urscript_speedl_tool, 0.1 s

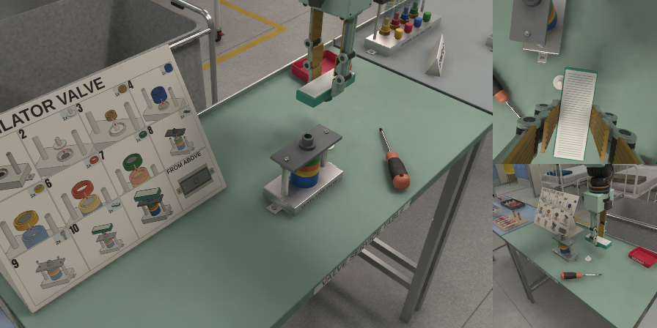R 170 596 960, 1 100 -1, -71 1 70, 48. Camera 736, 0 66 75, 100 0 0

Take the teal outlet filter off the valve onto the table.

speedl(in_tool([-0.172, 0.089, 0.149, 0.00, 0.00, 0.00]), a=5)
rq_move(199)
